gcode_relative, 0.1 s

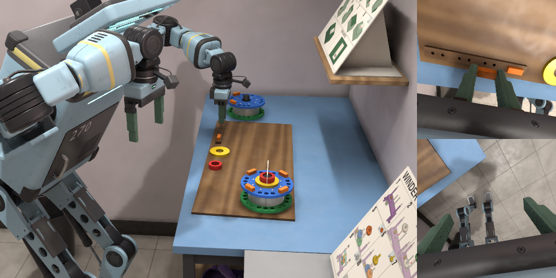R 410 -175 313, 0 0 -100, 0 -100 0, 110. L 329 484 74, -1 1 -100, 28 -96 -1, 29. Base. Camera 1046 -1215 841, -38 83 -42, 91 41 0

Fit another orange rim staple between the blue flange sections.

T2 G91 G1 X5.4 Y21.8 Z6.2 A-0.2 B0.3 C-4.6 S20.9
